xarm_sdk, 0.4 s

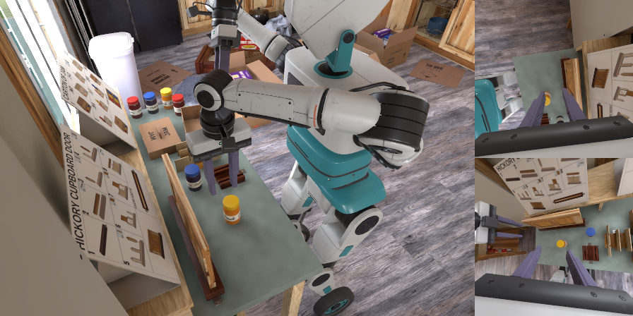R 359 -99 1232, 29 40 -87, -13 -88 -45, 64. L 448 136 1133, 2 0 -100, 100 3 2, 44. Base. Camera 594 627 1705, -26 -68 -69, -92 39 -4
right.set_servo_cartesian([358.5, -99.2, 1231.8, -152.7, -11.7, -14.2])
right.set_gripper_position(424)
left.set_servo_cartesian([448.4, 135.8, 1133.3, 179.0, 0.0, 91.8])
left.set_gripper_position(290)
base.move(0.0, 0.0, 0.0)

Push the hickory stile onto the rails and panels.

right.set_servo_cartesian([358.9, -99.5, 1231.5, -152.8, -11.7, -14.3])
left.set_servo_cartesian([435.3, 151.2, 1140.2, 179.6, -0.3, 91.9])
